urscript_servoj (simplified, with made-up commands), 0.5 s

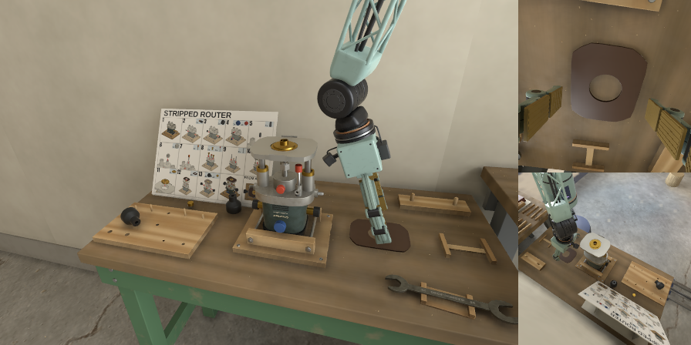R joints 9 53 105 -21 40 -23, 690 -178 807, -29 -19 -94, 54 -84 0, 128. Torso joints 162. Base. Camera 397 441 1276, 70 -55 -45, -64 -76 -6
servoj([0.1505, 0.9275, 1.8260, -0.3657, 0.6907, -0.3992])
rq_move(70)
set_torso([0.162])
set_base([0.000, 0.000, 0.0000])

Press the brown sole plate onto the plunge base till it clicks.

servoj([0.1576, 0.9566, 1.8323, -0.3754, 0.6521, -0.3863])
rq_move(102)
set_base([0.000, 0.000, 0.0001])
